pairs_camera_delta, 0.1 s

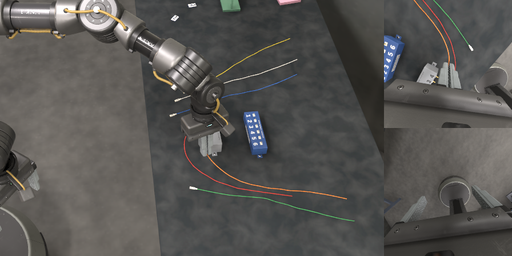R -375 163 1208, -2 63 77, -51 66 -55, 110. L 36 56 1454, 4 72 69, -90 32 -29, 3. Camera 1229, 2 -63 -78

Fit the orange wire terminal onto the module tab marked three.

R: position x=+0 y=+0 z=-1 rotation rx=+0.0 ry=+0.1 rz=+0.0 | L: position x=-15 y=-14 z=+5 rotation rx=-0.2 ry=+12.6 rz=+16.2 grip=-2
